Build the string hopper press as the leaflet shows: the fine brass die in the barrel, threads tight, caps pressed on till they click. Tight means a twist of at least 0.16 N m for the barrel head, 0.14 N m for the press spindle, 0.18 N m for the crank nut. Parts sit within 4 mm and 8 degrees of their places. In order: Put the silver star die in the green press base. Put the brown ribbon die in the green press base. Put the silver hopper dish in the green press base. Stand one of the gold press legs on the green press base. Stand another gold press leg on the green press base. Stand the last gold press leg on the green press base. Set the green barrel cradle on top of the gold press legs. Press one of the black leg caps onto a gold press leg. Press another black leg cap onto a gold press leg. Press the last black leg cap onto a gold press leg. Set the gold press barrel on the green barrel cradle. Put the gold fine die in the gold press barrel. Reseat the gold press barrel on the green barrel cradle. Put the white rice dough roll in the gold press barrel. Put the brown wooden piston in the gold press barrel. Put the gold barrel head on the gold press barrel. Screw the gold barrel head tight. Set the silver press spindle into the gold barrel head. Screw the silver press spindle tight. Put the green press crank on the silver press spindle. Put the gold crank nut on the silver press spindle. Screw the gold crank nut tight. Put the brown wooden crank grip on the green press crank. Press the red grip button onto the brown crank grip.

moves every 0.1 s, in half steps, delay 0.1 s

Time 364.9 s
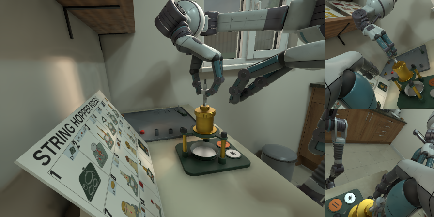C519 R532528365500600501569501427017t521540653i534577655m509578654e565458476 L549531311473590535554544428119t521514652i530370654m506370654e644442197

hold
R500498500500504500500
R500500500500516500500
R500500500500532500500e518488527
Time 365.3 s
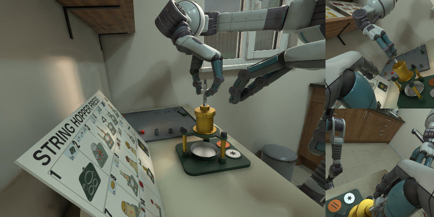C519 R532528365500600501564501423017t521539653i534576655m509578654e566458477 L549531311473590535554544429119t521514652i530370654m506370654e644442197

R501500502498554501500
R501500502498572501500e542468554
R501500502498580501500
R501500502498580501500e543442540
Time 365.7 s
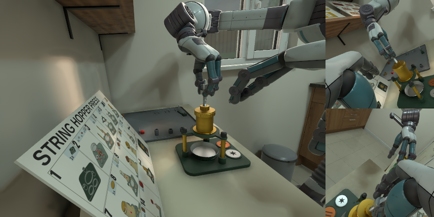C519 R533529365501600502523502403017t521540653i534576655m509578654e573452486 L549531311473590535554545429119t521514652i530370654m506370654e644442197

R502498499497574503500
R502498499498566504500
R502498499498560501500e523424496
R502498499498552501500
